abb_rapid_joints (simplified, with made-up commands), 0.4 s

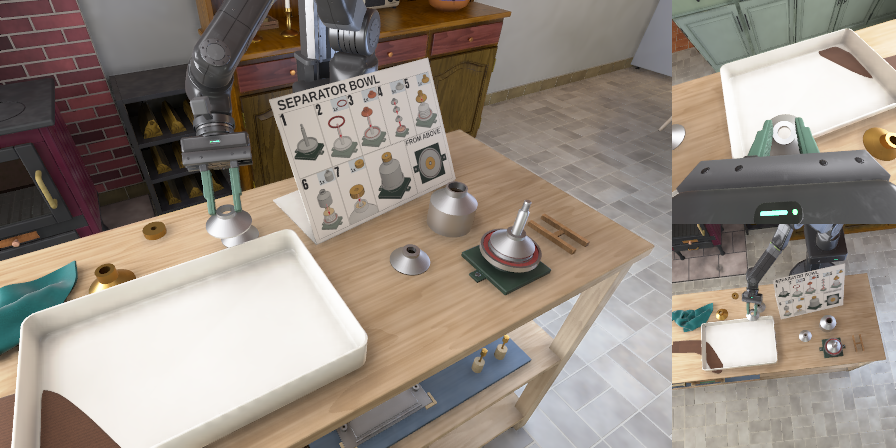R joints 53 52 66 53 33 105, 536 -528 158, 70 -20 -69, -27 -96 0, 31. Torso joints 536. Base. Camera 1106 -614 574, -68 36 -64, 47 88 0
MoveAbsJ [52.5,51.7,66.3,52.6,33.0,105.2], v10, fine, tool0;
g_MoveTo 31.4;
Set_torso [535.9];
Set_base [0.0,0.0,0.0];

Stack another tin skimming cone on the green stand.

MoveAbsJ [45.9,46.5,69.6,50.7,35.6,106.4], v300, fine, tool0;
g_MoveTo 22.1;
Set_base [0.1,0.1,0.0];
